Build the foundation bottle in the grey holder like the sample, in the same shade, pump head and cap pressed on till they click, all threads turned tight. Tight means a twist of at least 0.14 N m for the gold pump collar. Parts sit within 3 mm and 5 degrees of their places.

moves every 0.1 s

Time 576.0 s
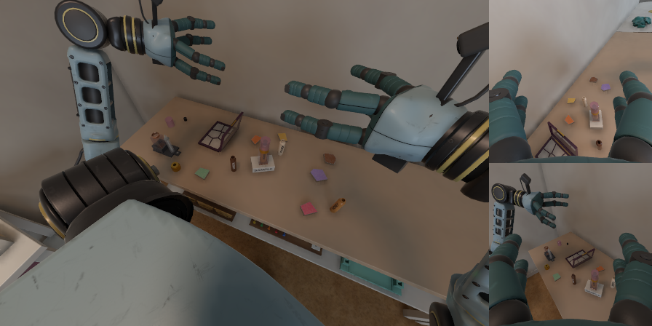C554 R529538308445517582584511553112t519434631i519566631m481566631r481434631e585594234 L482546360591530528521524405111t519566631i519434631m481434631r481566631e417595307

R500499498 L500499498
B499499506
B496495521
B493491539
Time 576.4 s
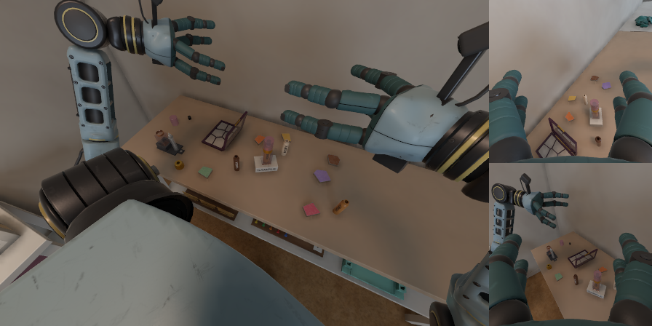C554 R529538308445517582584512553112t519434631i519566631m481566631r481434631e585594232 L482547360591530528521523405111t519566631i519434631m481434631r481566631e418595308

R499499496 B490488551
B490487554
B491489547
B494493532
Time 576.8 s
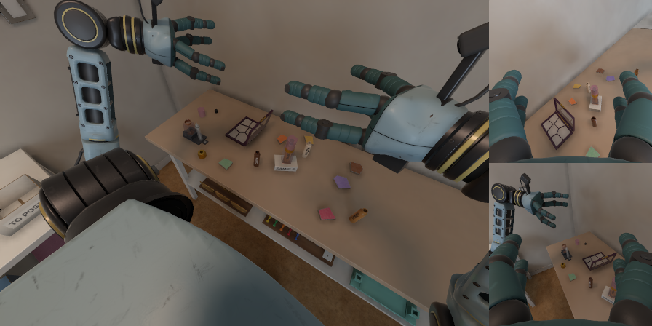C554 R529538308445517582584511553112t519434631i519566631m481566631r481434631e585595234 L482546361591530528521524405111t519566631i519434631m481434631r481566631e418595310

B497497513
hold
hold
hold
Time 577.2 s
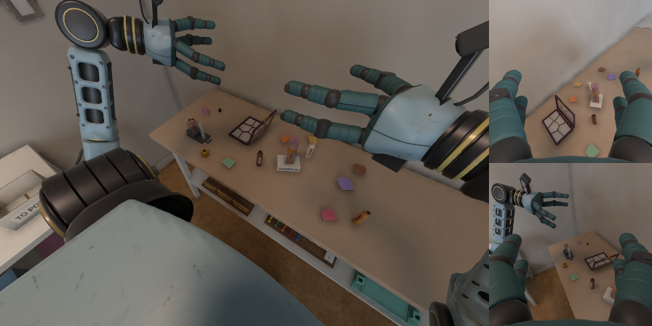C554 R529538308445517582584512553112t519434631i519566631m481566631r481434631e585594234 L482547361591530528521523405111t519566631i519434631m481434631r481566631e417595307

hold
hold
hold
hold
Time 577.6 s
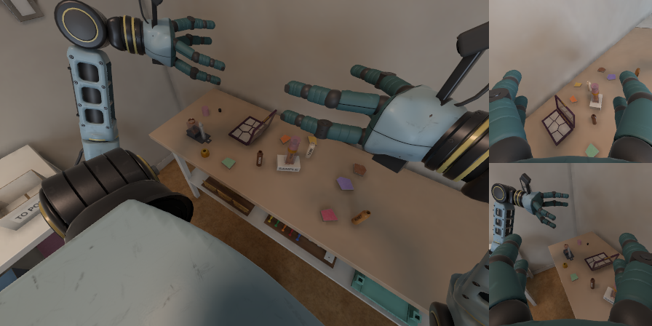C554 R529538308445517582584511553112t519434631i519566631m481566631r481434631e585594234 L482546360591530528521524405111t519566631i519434631m481434631r481566631e417595307

R509500495 L505505503501502500500t500493500i500507500m500507500r500493500
R519499490 L512512507502504500500t500488500i500512500m500512500r500488500
R535499482 L526523513503508500500t500488500i500512500m500512500r500488500
R549500477 L540533517505512500500t500489500i500511500m500511500r500489500
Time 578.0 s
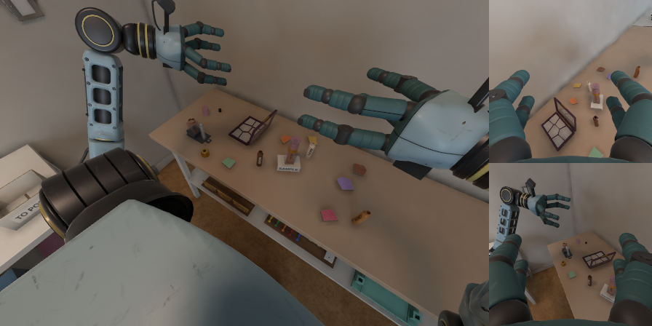C554 R536538304445517582584511553112t519434631i519566631m481566631r481434631e587595231 L487551364593529523515526405093t519554631i519445631m481445631r481555631e418595308

R558500473 L552539516507515500500t500489500i500511500m500511500r500489500
R562500472 L560542513508517501500t500489500i500511500m500511500r500489500
R563499471 L565540505510517502500t500489500i500511500m500511500r500489500
R563499470 L568538498511518502500t500489500i500511500m500511500r500489500
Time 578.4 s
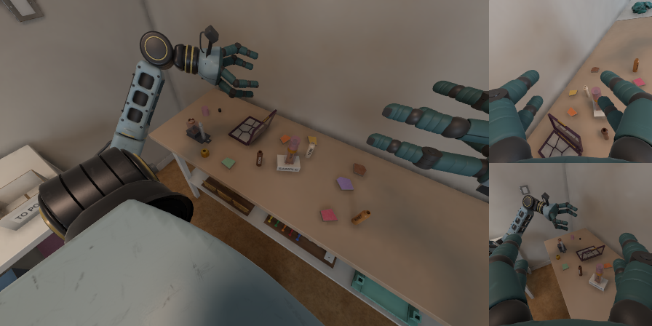C554 R554538297445517582584512553112t519434631i519566631m481566631r481434631e592597219 L504563368595529509499533406072t519543631i519455631m481455631r481545631e421596311

R563499470e509502474 L569534490512519503500t500489500i500511500m500511500r500489500
R563500470e508501477 L570530483514520503500t500495500i500510500m500510500r500490500
R563500470e508498480 L570527476515520503500t500496500i500505500m500505500r500495500
R563500471e510495482 L569524470516521503500i500501500m500501500r500499500
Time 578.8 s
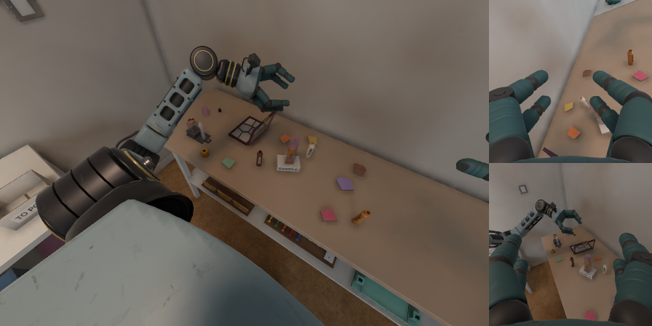C554 R575538287445517582584512553112t519434631i519566631m481566631r481434631e595598211 L527574363594532492477546414052t519534631i519466631m481466631r481534631e430595319

R561499471e511493484 L567521465518522504500t500493499i500507499m500507499r500493499
R557499473e511491487 L565519459519522504500t500499500i500501500m500501500r500499500
R545499478 L562518454521523504500i500501500m500501500r500499500
R532499484 L560517451522524503500i500499500m500499500r500501500
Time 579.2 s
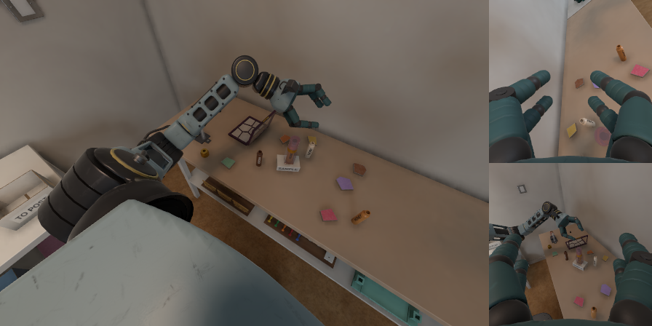C554 R593538279445517582584512554112t519434631i519566631m481566631r481434631e598595206 L549582351589539476455560434046t519531631i519468631m481468631r481532631e443595326

R518499491 L555516448523524503500
L551516447524524503500
R502500498 L545516447525524503500
L540517448525524503500
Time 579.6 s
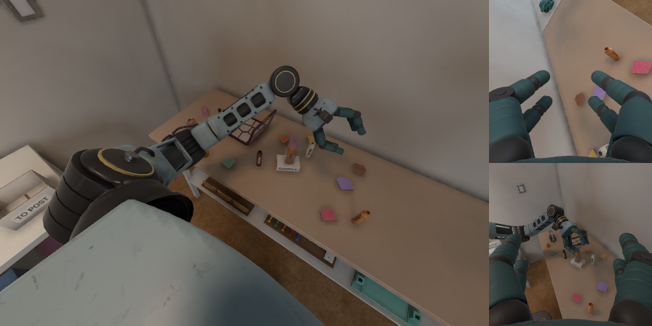C554 R598538277445517582584512554112t519434631i519566631m481566631r481434631e599594205 L568589331577552464438573471048t519532631i519468631m481468631r481532631e459594328

L535518449525524503500
L532519451525524503500
L527520455526523503500
L524521458526523502500
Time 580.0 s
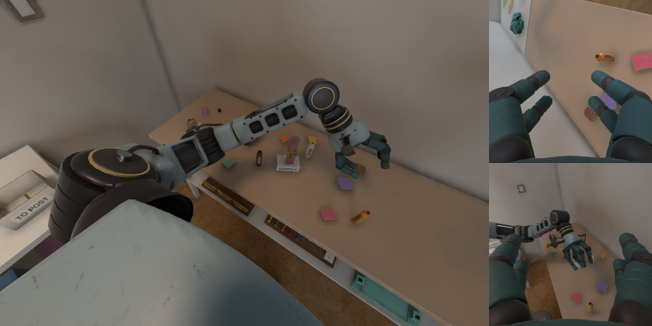C554 R598538277445517582584512553112t519434631i519566631m481566631r481434631e599594205 L578595317566564461433574506048t519532631i519468631m481468631r481532631e472592329

L521522462526522502500
L519523466526522502500
L517524471526522503500
L515525475526521503500
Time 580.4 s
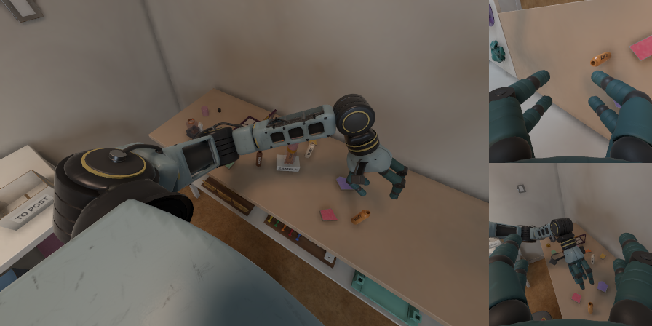C554 R598538277445517582584512553112t519434631i519566631m481566631r481434631e599594205 L585604305554578468439562548048t519532631i519468631m481468631r481532631e483589327

L514526479527521503500
L513528483527521503500
L513528488527521503500
L513528493527521503500
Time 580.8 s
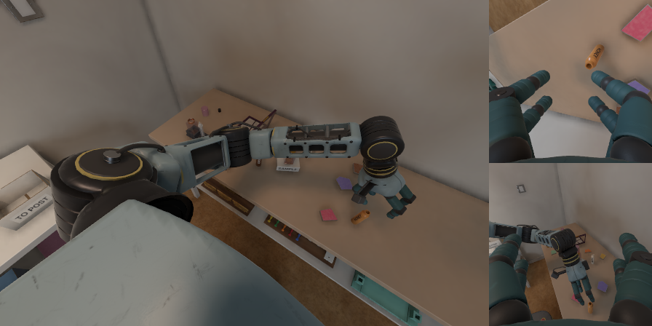C554 R598538277445517582584512553112t519434631i519566631m481566631r481434631e599594205 L589613300545587479450544575048t519532631i519468631m481468631r481532631e491585325

L514528498527520504500
L514528501527520504500
L513526505524518504500
L512522507521515503500
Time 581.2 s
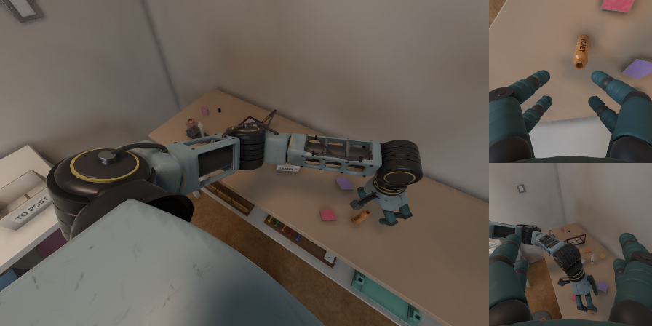C554 R598538277445517582584512553112t519434631i519566631m481566631r481434631e599594205 L595624301538593499471513595048t519532631i519468631m481468631r481532631e499581321

R498499500 L509516507516511502500
L506510505511507502500
L502505503506504501500
hold
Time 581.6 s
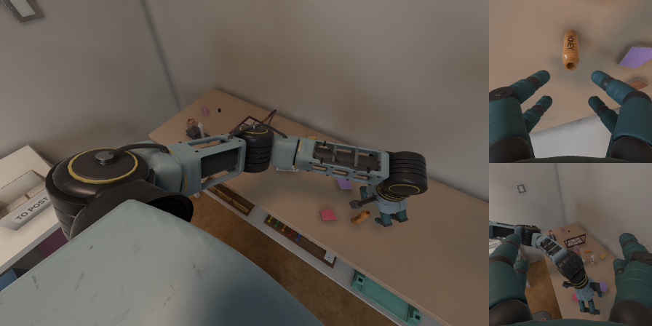C554 R598538277445517582584512553112t519434631i519566631m481566631r481434631e599594205 L597627303536593507479500598048t519532631i519468631m481468631r481532631e503580318

hold
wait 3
R497499500
L498499499
hold
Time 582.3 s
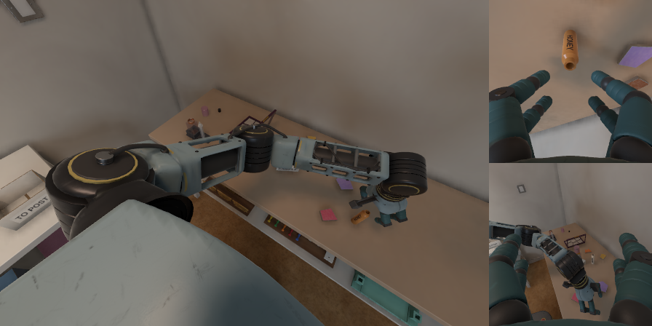C554 R597538277445517582584512553112t519434631i519566631m481566631r481434631e599594205 L597627302536593508479500598048t519532631i519468631m481468631r481532631e503580318

hold
L498499500
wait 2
L498503500t500495500i500505500m500505500r500495500
L498508500500500499500
L498512500t500495500i500505500m500505500r500495500
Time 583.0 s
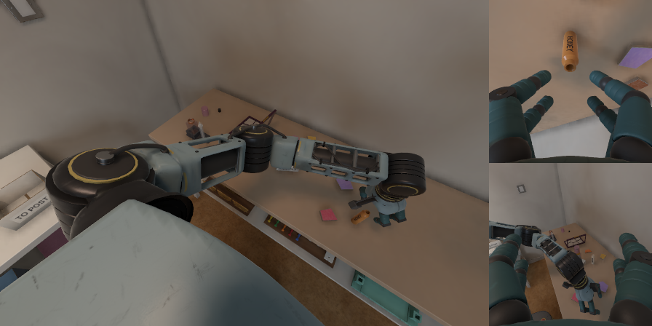C554 R597538277445517582584512553112t519434631i519566631m481566631r481434631e599594205 L597628303536593508479500598042t519529631i519470631m481470631r481529631e503580318

L498514499t500494500i500505500m500505500r500495500
L498511499t500494500i500505500m500505500r500495500
L499507500t500494500i500505500m500505500r500495500
L499503500t500494500i500505500m500505500r500495500
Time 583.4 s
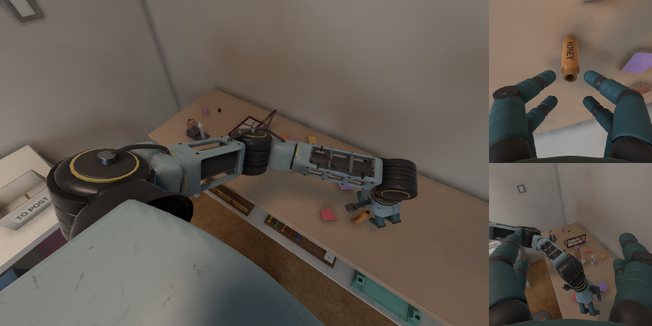C554 R597538277445517582584512553112t519434631i519566631m481566631r481434631e599594205 L597632302537593508479500598030t519522631i519476631m481476631r481524631e502582318

Lt500494500i500505500m500505500r500495500
Lt500494500i500505500m500505500r500495500
Lt500494500i500505500m500505500r500495500
Lt500494500i500505500m500505500r500495500
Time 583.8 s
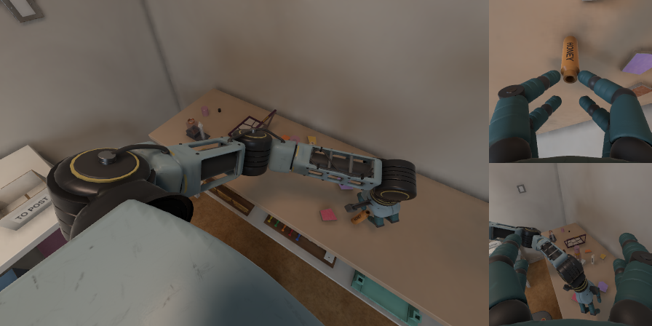C554 R597538277445517582584512553112t519434631i519566631m481566631r481434631e599594205 L597633302537593508479500598018t519515631i519481631m481481631r481519631e502582318

Lt500494500i500505500m500505500r500495500
Lt500494500i500505500m500505500r500495500
Lt500499500i500501500m500505500r500495500
Lt500500499m500505500r500495500
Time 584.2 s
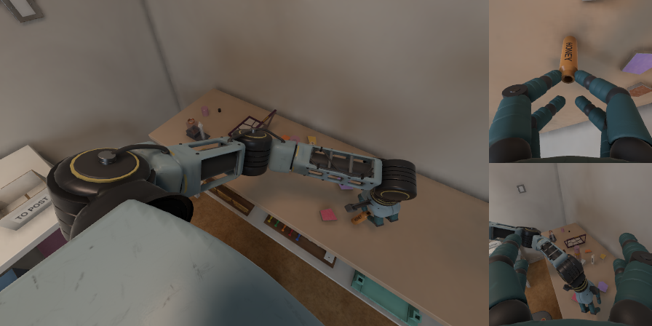C554 R597538277445517582584512553112t519434631i519566631m481566631r481434631e599594205 L597633302537593508479500598012t519512632i519483632m481487631r481513631e502582318

Li500501499m500505500r500495500
Lm500505500r500495500
Lm500505500r500495500
Lm500505500r500495500
